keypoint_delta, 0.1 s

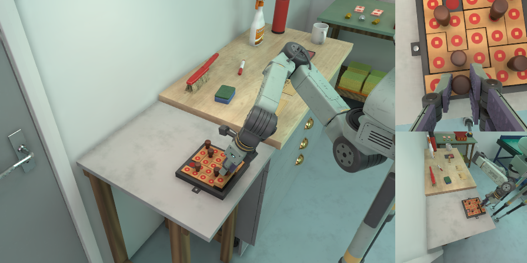R 89 768 749, -28 93 24, 65 0 76, 20. Base. Camera 830, 0 64 77, 100 0 0

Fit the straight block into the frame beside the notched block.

R500512500513500515487500485 B500500500
